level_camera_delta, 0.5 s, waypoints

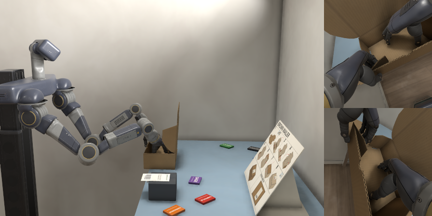R -10 621 1724, 2 100 0, 70 -2 71, 94, tips 14 -8 124, 20 98 125, 3 104 124, -13 99 121, -28 100 105. L -67 602 1852, -15 98 -16, -99 -14 7, 17, tips 12 -33 121, 21 -61 123, 4 -68 123, -12 -71 122, -27 -73 110. Base. Camera 1486, 0 20 98, 100 1 0

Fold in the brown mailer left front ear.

R496525499499499503485t501512502i501496501m502496501r500500500l500500501 L497502487500500499483t508472489i500511497m500510499r500509500l500509500 B500500500
